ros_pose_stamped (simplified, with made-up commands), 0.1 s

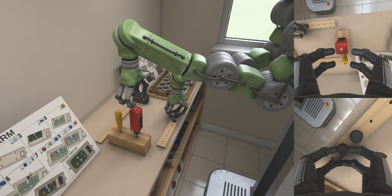R 482 37 14, 0 0 -100, 71 71 0, 20, tips 19 -18 131, 18 18 130, -18 5 129, -18 -5 130. L 569 323 265, 0 0 -100, 12 99 0, 36, tips 19 26 131, 18 -26 131, -18 -26 131, -18 26 131. Base. Camera 259 820 676, 37 -74 -56, -90 -44 -3
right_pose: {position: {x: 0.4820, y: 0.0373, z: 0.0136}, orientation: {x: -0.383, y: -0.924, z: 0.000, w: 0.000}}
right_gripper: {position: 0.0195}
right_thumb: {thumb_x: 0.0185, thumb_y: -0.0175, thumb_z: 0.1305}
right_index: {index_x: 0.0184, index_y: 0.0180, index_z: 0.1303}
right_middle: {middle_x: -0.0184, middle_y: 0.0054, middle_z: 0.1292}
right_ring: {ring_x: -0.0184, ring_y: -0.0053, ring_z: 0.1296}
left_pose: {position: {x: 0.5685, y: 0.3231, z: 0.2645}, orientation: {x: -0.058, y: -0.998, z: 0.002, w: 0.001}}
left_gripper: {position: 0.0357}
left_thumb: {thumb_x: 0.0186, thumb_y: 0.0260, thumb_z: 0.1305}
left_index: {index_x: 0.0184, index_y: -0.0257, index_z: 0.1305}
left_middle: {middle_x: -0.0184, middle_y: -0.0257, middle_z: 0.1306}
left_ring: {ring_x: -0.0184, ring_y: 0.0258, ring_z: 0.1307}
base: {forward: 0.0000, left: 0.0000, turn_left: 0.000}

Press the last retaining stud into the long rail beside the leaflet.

right_pose: {position: {x: 0.4827, y: 0.0362, z: 0.0278}, orientation: {x: -0.383, y: -0.924, z: -0.001, w: 0.000}}
right_gripper: {position: 0.0050}
right_thumb: {thumb_x: 0.0185, thumb_y: -0.0087, thumb_z: 0.1264}
right_index: {index_x: 0.0184, index_y: 0.0032, index_z: 0.1232}
right_middle: {middle_x: -0.0184, middle_y: -0.0043, middle_z: 0.1229}
right_ring: {ring_x: -0.0184, ring_y: 0.0056, ring_z: 0.1232}
left_pose: {position: {x: 0.5620, y: 0.3038, z: 0.2544}, orientation: {x: -0.054, y: -0.999, z: 0.002, w: 0.002}}
left_gripper: {position: 0.0361}
left_thumb: {thumb_x: 0.0186, thumb_y: 0.0264, thumb_z: 0.1310}
left_index: {index_x: 0.0184, index_y: -0.0256, index_z: 0.1309}
left_middle: {middle_x: -0.0184, middle_y: -0.0256, middle_z: 0.1309}
left_ring: {ring_x: -0.0184, ring_y: 0.0261, ring_z: 0.1308}
base: {forward: 0.0000, left: -0.0001, turn_left: 0.000}
